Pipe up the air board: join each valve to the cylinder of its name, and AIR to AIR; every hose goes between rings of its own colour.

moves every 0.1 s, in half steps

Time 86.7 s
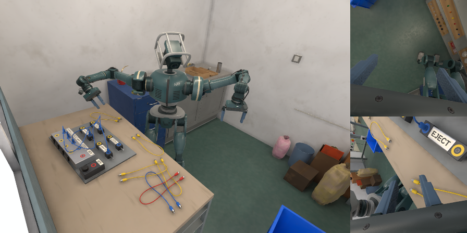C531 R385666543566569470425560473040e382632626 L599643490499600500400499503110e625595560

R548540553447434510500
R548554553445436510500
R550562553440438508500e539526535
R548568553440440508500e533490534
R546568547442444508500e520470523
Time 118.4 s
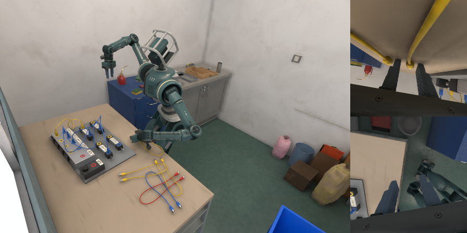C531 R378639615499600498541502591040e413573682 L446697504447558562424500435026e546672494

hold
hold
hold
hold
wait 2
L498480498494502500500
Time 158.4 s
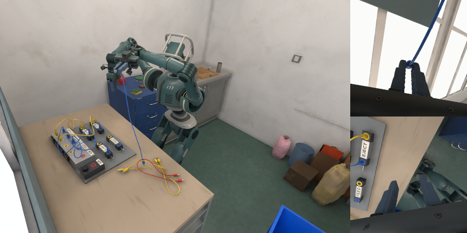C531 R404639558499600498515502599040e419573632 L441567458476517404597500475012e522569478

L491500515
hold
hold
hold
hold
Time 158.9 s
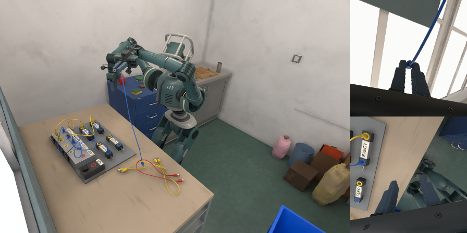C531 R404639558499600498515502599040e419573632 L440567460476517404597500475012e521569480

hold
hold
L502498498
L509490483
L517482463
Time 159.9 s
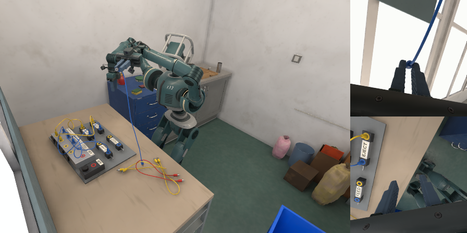C531 R404639558499600498515502599040e419573632 L448559441476517405597500475012e531571472

L536484419e538516475
L536492417e536518473
L536496417
L536498419
L536500419
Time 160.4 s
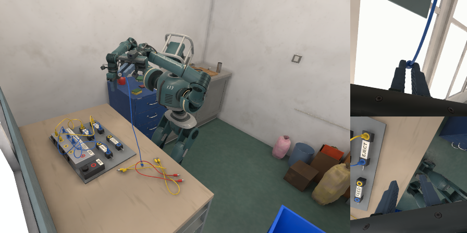C531 R404639558499600498515502599040e419573632 L457557419476517405597500475012e540576466

L536504417
L536508417
L534512417
L532514417
L528520418e515520485
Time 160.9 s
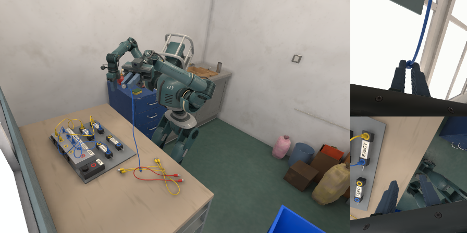C531 R404639558499600498515502599040e419573632 L466559398476517405597500475012e546583460

L526524420
L526530422
L524534422
L523540424
L521544426
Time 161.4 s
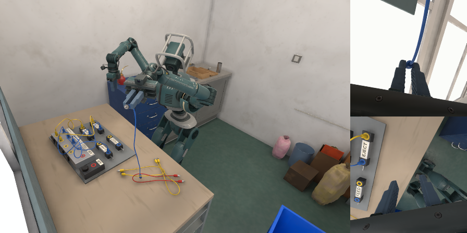C531 R404639558499600498515502599040e419573632 L472567377475517405597500475012e548590456

L519550428498498500500
L517556433
L515562437
L514564441
L512568445e495524488
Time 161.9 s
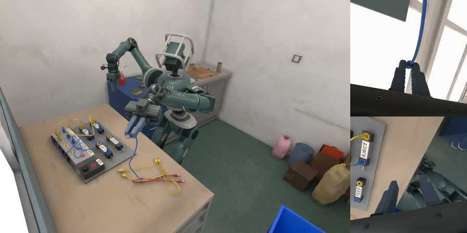C531 R404639558499600498515502599040e419573632 L476581359476517404597500476012e547598451

L508570449500500498500
L509574455
L509580461
L510584469
L506582477
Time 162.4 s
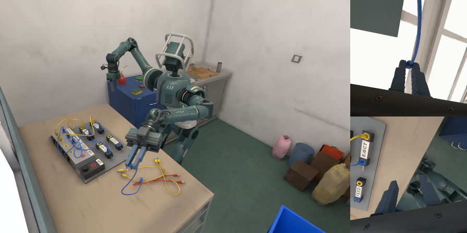C531 R404639558499600498515502599040e419573632 L478601348476517404597500476012e547606448

L503566486
L503548492
L500524498
L500508500
hold
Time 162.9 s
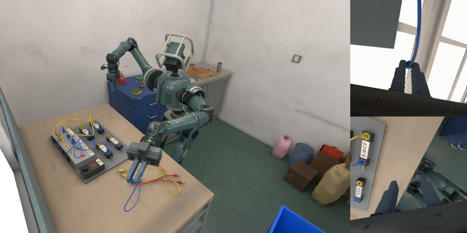C531 R404639558499600498515502599040e419573632 L478612345476517404597500476012e548610447

hold
L500500500
hold
hold
hold
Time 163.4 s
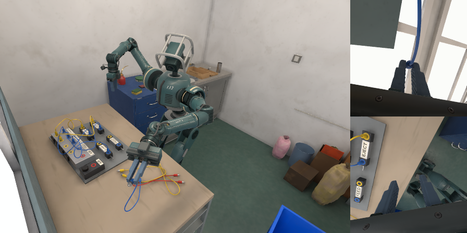C531 R404639558499600498515502599040e419573632 L478612345476517404597500476012e548610447

hold
hold
L498498504
L497486514
L494470531
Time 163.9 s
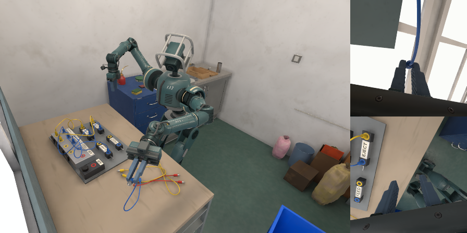C531 R404639558499600498515502599040e419573632 L478611347476517404597500476012e548610447

L490450549
L485438563e519466513
L481430572
L481428576
L481426576
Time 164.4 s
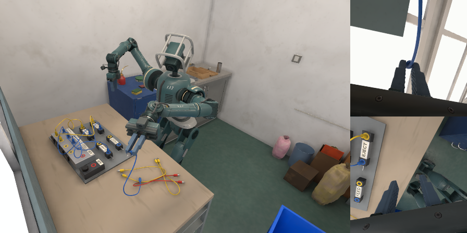C531 R404639558499600498515502599040e419573632 L474596363476517404597500476012e553603450

L481426574
L481426576
L481426576
L481424574
L481426570502500502500e485456521
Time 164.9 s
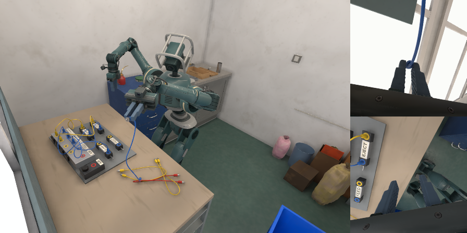C531 R404639558499600498515502599040e419573632 L471576383476517404597499476012e552594454

L481428564e482456523
L482432557e480460524
L480432552
L475432544
L463442519
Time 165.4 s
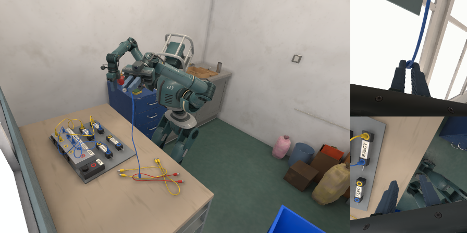C531 R404639558499600498515502599040e419573632 L465559398476517404597500476012e545583460

L455460491498500500500
L451484463
L454498451
L456506445
L456506445
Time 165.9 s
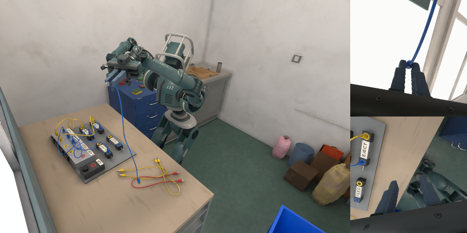C531 R404639558499600498515502599040e419573632 L454554390476517404597500476012e529582463

L456508445
L458508447
L469506460
L478500472
L487500481
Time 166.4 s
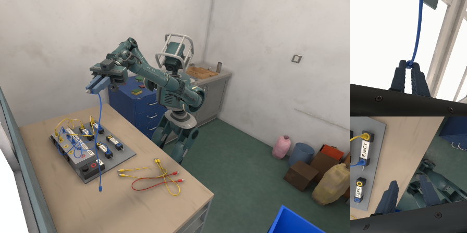C531 R404639558499600498515502599040e419573632 L444555378476517405597500476012e507586470

Le446510534
hold
hold
hold
L500500500
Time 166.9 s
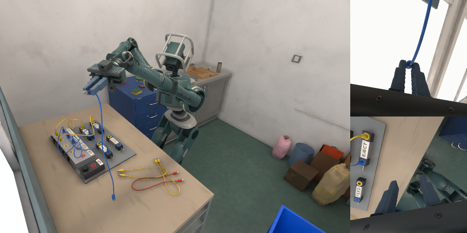C531 R404639558499600498515502599040e419573632 L443556377476517404597500475012e500588474

hold
hold
hold
hold
hold
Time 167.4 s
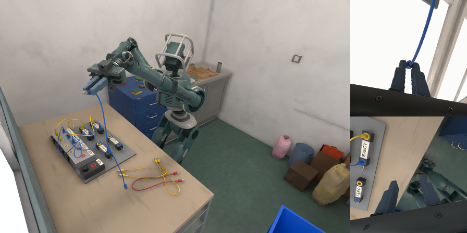C531 R404639558499600498515502599040e419573632 L443556377476517404597500475012e501588474

hold
hold
hold
hold
hold
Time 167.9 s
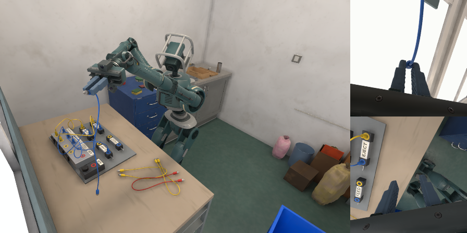C531 R404639558499600498515502599040e419573632 L443556377476517404597500475012e501588474

hold
hold
hold
hold
hold
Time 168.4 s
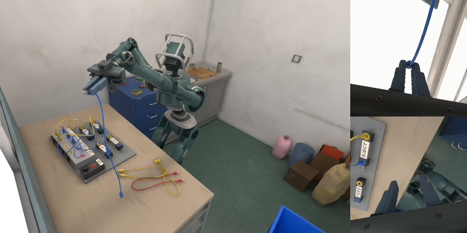C531 R404639558499600498515502599040e419573632 L443556377476517404597500476012e501588474

hold
hold
hold
hold
hold
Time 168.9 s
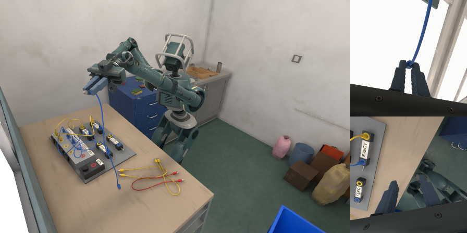C531 R404639558499600498515502599040e419573632 L443556377476517404597500475012e501588474

hold
hold
hold
hold
hold
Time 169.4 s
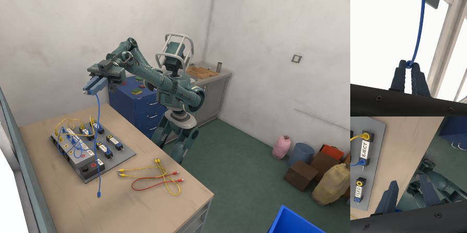C531 R404639558499600498515502599040e419573632 L443556377476517404597500475012e501588474

hold
hold
hold
hold
hold
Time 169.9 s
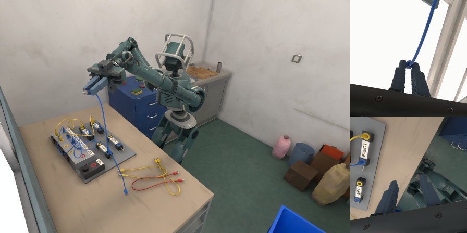C531 R404639558499600498515502599040e419573632 L443556377476517404597500475012e501588474

hold
hold
hold
hold
hold
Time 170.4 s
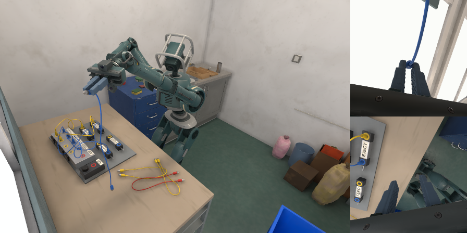C531 R404639558499600498515502599040e419573632 L443556377476517404597500475012e501588474

hold
hold
hold
hold
hold
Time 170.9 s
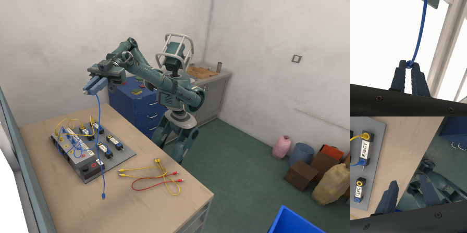C531 R404639558499600498515502599040e419573632 L443556377476517404597500476012e501588474

hold
hold
hold
hold
hold
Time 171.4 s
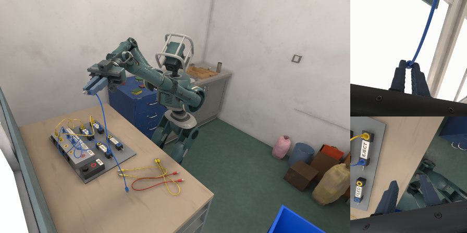C531 R404639558499600498515502599040e419573632 L443556377476517404597500475012e501588474

hold
hold
hold
hold
hold
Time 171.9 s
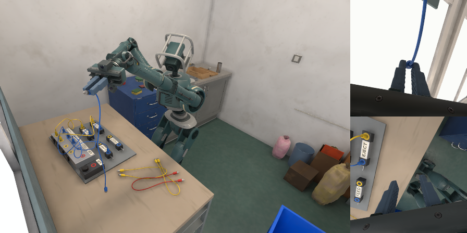C531 R404639558499600498515502599040e419573632 L443556377476517404597500475012e501588474

hold
hold
hold
hold
hold
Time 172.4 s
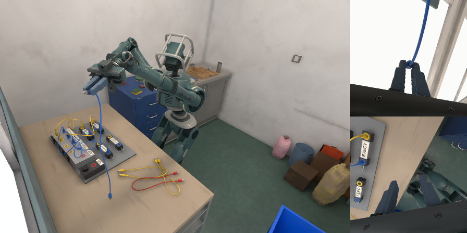C531 R404639558499600498515502599040e419573632 L443556377476517404597500475012e501588474

hold
hold
hold
hold
L496506504e540496475
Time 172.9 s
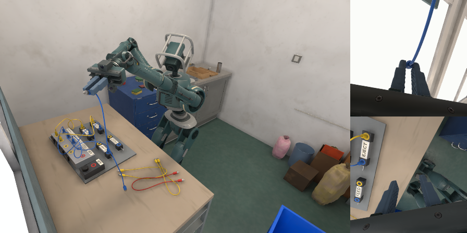C531 R404639558499600498515502599040e419573632 L443556377476517404597500475012e501588474

L497520510e571492453
L501532514e573494455
L498548522e567498463
L493562537
L491578547
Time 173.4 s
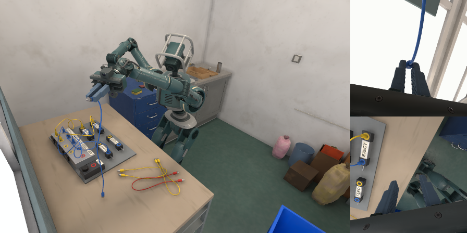C531 R404639558499600498515502599040e419573632 L442565382476517404597500476012e518587463

L490586553504502498500
L490588559506500498500
L489588563506500500500
L489586565506500500500
L489586565508500497500
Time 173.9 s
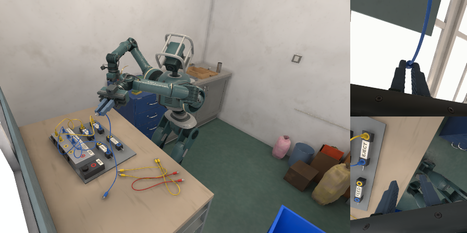C531 R404639558499600498515502599040e419573632 L441587397476520405597501476012e528590458

L489586565514500497500e502506496
L489586567522500496500
L487588571536500493500
L485592573551500490500
L483594575563500489500
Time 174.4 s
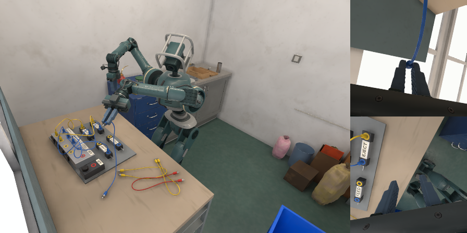C531 R404639558499600498515502599040e419573632 L438610415478544413597501476012e525593457

L486592579569500489500
L486592581569500487500
L486590583569498487500e462522503
L484588583567498487500
L486584585567498487500
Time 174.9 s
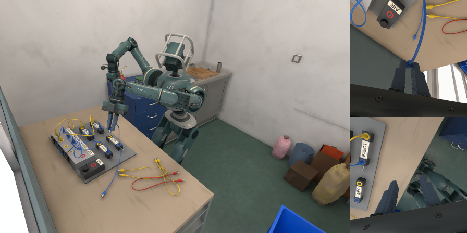C531 R404639558499600498515502599040e419573632 L435634436487588454598503479012e516599457

L486584587569498487500
L486582585569498487500
L486580585567498487500
L488578587567498487500
L488576587567498487500e466562506
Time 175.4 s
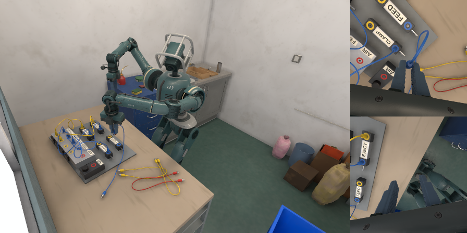C531 R404639558499600498515502599040e419573632 L432655458500599513598502482012e506614457

L488576583565498487500e465566511
L489578567555498488500
L495584544539498491500
L498576524524498494500
L501558510514500497500
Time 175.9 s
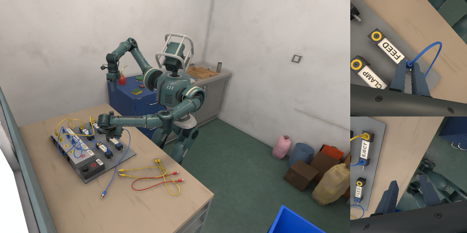C531 R404639558499600498515502599040e419573632 L430675473509584553599500484012e499631459

L500534502
L500514498
hold
L500500500
hold
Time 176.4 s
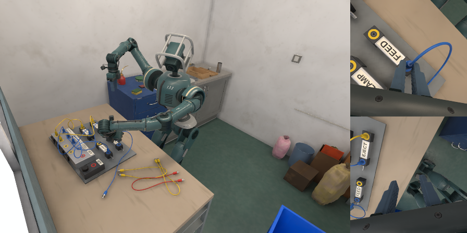C531 R404639558499600498515502599040e419573632 L430679473510583556599500483012e498634460

hold
L500502500
L502508500
L502516500
L502518500
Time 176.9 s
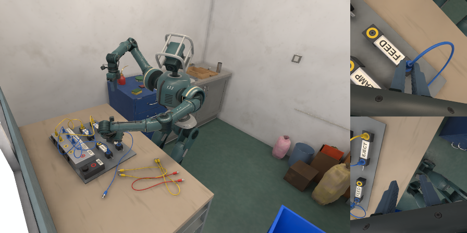C531 R404639558499600498515502599040e419573632 L430682473510583556599500483012e498635460

L500518500
L500516500
L500516500
L502520500500500500500
L502528500
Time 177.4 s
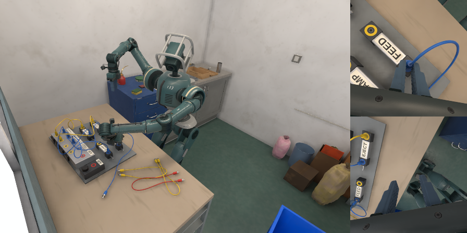C531 R404639558499600498515502599040e419573632 L430684473509582556599501483012e498637460

L502536500
L502544500
L502538500
hold
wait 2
L502526500
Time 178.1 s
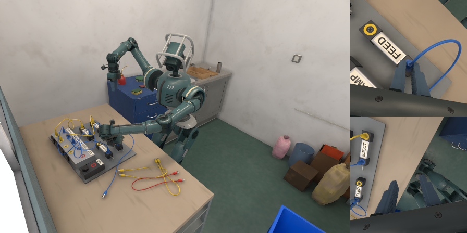C531 R404639558499600498515502599040e419573632 L430686473509582557599501483012e498638461

L502512500e508496495
L502504500e508492495
L502496498e504492498
L502494498e498490498
Le500496500
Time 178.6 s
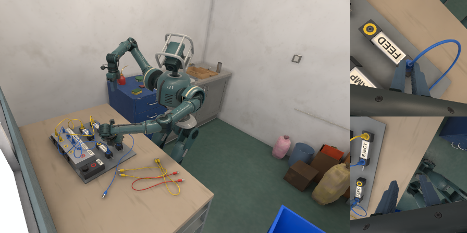C531 R404639558499600498515502599040e419573632 L430686473509582556599500483012e498637460

hold
hold
L500500500
hold
hold
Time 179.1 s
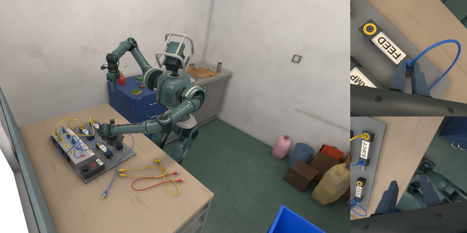C531 R404639558499600498515502599040e419573632 L430686473509583556599500483012e498637460

hold
L502500500500500500512
hold
hold
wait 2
L500496498
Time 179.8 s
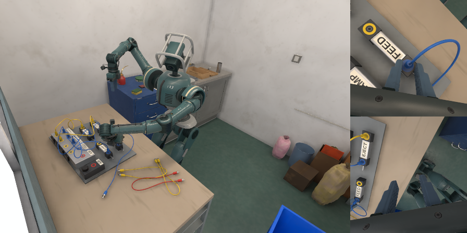C531 R404639558499600498515502599040e419573632 L430686473509583556599500483024e498637460

L500492498
L497480492500498498500
L497468486498494496500
L495456480498492496500
L496448476496490494500
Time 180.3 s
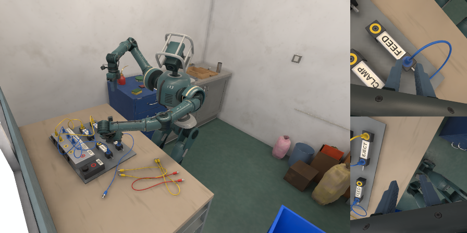C531 R404639558499600498515502599040e419573632 L429678470509583555599498487024e497634461

L506444477493484490500
L521446480489474485516
L543450485484458477500e557464462
L564454491480442469500e583460452
L578460496478430468500e599456453
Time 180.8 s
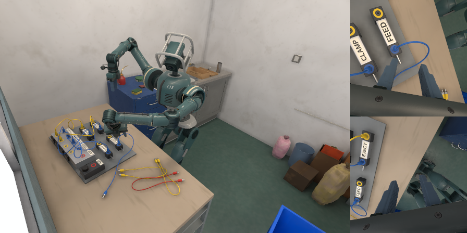C531 R404639558499600498515502599040e419573632 L440665466507589546595480524040e507625454

L580462498478426468500
L580462500478426470500
L580458498478424472500
L582460498478424474500
L582460498478422476500e582460494
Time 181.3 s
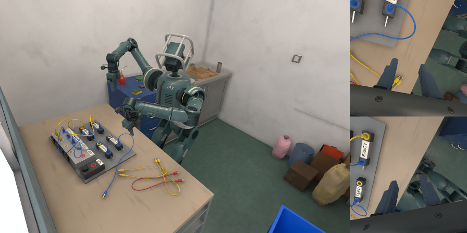C531 R404639558499600498515502599040e419574632 L461655465504596529551473581040e531615447

L580460498478422480500e582458500
L580460496479420482500e581466504
L580460496479420485500e579474508
L580458498479420487500e579478512
L578458498481422491500e577480516
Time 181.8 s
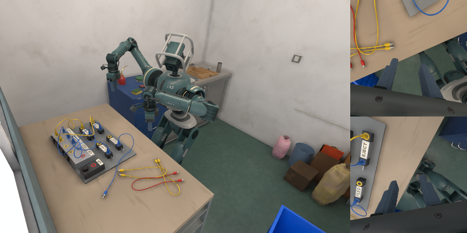C531 R404639558499600498515502599040e419573632 L482645464501599511481489598040e552606448

L574462499483426493500
L558468498488440497500
L542478497490458497500
L522488498494478498500
hold
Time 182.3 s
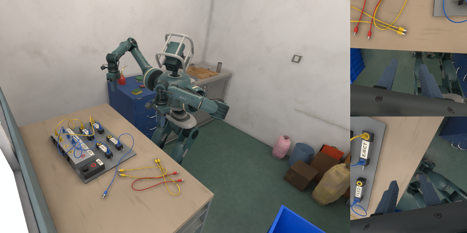C531 R404639558499600498515502599040e419573632 L493639464500600501445499583040e565605451

hold
hold
B500501503
B501504513
B501508530
B502513547
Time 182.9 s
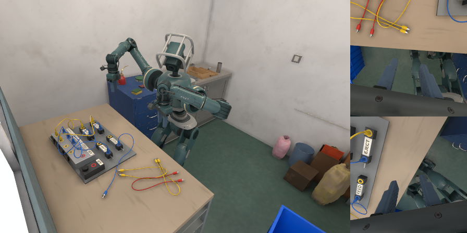C531 R405639552500600498511502599040e418573627 L498639462500600501442499581040e570605452

B502517560
B502519568
B502519570
B502518566
B502516556
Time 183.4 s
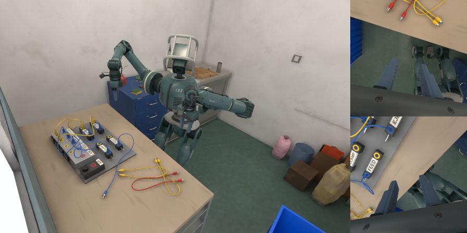C531 R419639520500600498488502599040e414573596 L530639454499600502425498566040e603605461

B502512542
L500500502 B501506525
B501503512
B502503515
B504507530
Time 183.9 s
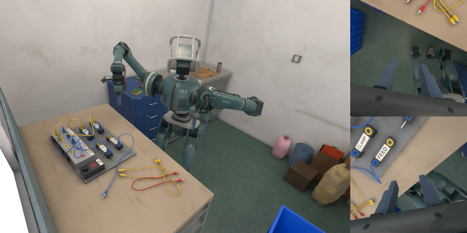C531 R427639508500600498478502598040e414573583 L544639453499600501419499558040e615605467

B506512548
B508516561
B509518568
B509518569
B508516564
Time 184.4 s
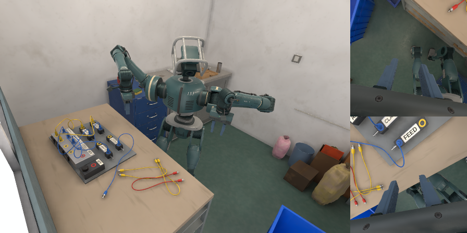C531 R446639482500600498458502591040e418573552 L572639453499600501408499540040e639605482

B506513554
B504509539
B503505521
B502502511
B504503517
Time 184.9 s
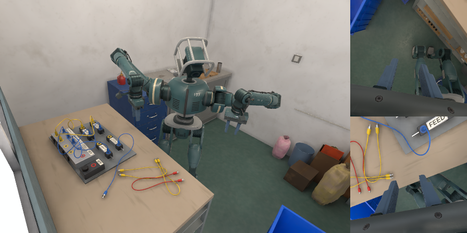C531 R460639469501600498447502585040e423573535 L588639456499600501404498528040e651605493

B507507534
B511511552
B513513563
B514513569
B514513568
